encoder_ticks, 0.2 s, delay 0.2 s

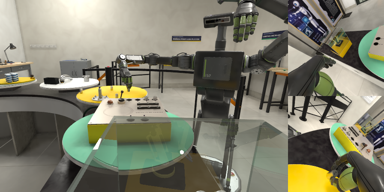R joints 91 112 -88 83 125 -88 -83, 232 -589 193, 0 -1 -100, 58 81 -1, 14, tips 15 31 124, 24 61 125, 6 60 125, -9 41 58, -21 40 52. L joints 130 28 -84 86 92 -98 59, 476 95 503, 0 0 -100, -100 0 0, 96, tips 15 12 123, 21 -106 124, 4 -106 125, -13 -107 122, -28 -104 102. Torso joints 379. Base. Camera 1272 104 464, -85 -46 -27, -47 88 0
3084,3325,1047,2996,3476,1041,1103,14,15,31,124,24,61,125,6,60,125,-9,41,58,-21,40,52,3527,2364,1093,3027,3097,937,2714,96,15,12,123,21,-106,124,4,-106,125,-13,-107,122,-28,-104,102,379,0,0,2048

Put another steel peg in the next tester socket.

3073,3202,1101,3033,3455,1100,1259,0,16,45,120,22,54,123,6,55,123,-10,42,56,-21,41,51,3527,2365,1093,3027,3097,937,2714,96,15,12,123,21,-106,124,4,-106,125,-13,-107,122,-28,-104,102,379,0,0,2048
